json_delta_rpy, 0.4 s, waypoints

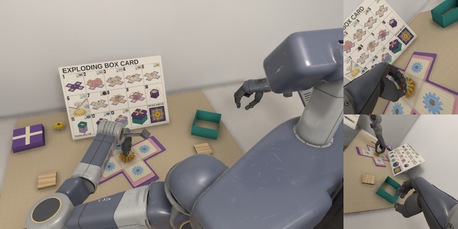R 445 -266 168, 17 17 -97, 67 70 24, 18, tips 15 30 124, 24 63 125, 6 63 125, -10 40 66, -22 39 60. L 538 206 55, 0 -1 -100, -88 47 0, 12, tips 15 -32 125, 24 -59 125, 6 -59 125, -9 -40 61, -21 -39 55. Camera -149 405 816, 67 -38 -64, -48 -87 2

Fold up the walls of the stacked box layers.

{"right": {"position": {"x": 2.8, "y": -1.7, "z": -3.6}, "rotation": {"roll": 1.3, "pitch": 2.2, "yaw": -2.0}, "grip": 0.59, "thumb": {"thumb_x": -0.1, "thumb_y": -22.1, "thumb_z": 0.0}, "index": {"index_x": 0.0, "index_y": 22.1, "index_z": 0.0}, "middle": {"middle_x": 0.0, "middle_y": 22.1, "middle_z": 0.0}, "ring": {"ring_x": 0.0, "ring_y": -0.1, "ring_z": 0.0}, "little": {"little_x": 0.7, "little_y": 0.1, "little_z": -0.8}}, "left": {"position": {"x": 0.5, "y": 0.0, "z": 17.6}, "rotation": {"roll": 0.0, "pitch": -0.1, "yaw": 0.0}, "grip": 0.00, "thumb": {"thumb_x": 3.0, "thumb_y": -22.9, "thumb_z": -9.0}, "index": {"index_x": -2.3, "index_y": 10.4, "index_z": -4.0}, "middle": {"middle_x": -0.5, "middle_y": 8.7, "middle_z": -3.9}, "ring": {"ring_x": -1.0, "ring_y": 0.0, "ring_z": -3.0}, "little": {"little_x": 0.0, "little_y": -1.0, "little_z": -2.0}}}
